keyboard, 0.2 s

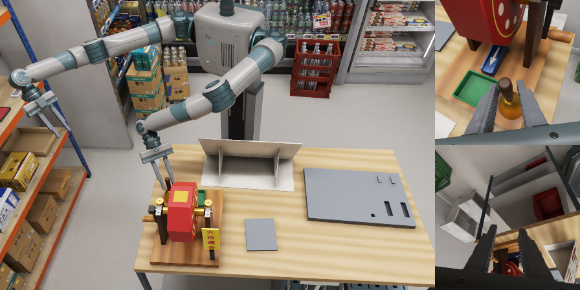R -679 953 1013, 47 82 -33, 63 -5 77, 38. L -232 1092 831, 32 73 -61, -89 1 -45, 33. Base. Camera 1216, -2 72 69, 100 3 0

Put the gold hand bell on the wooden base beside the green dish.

L> a7 r27 w14
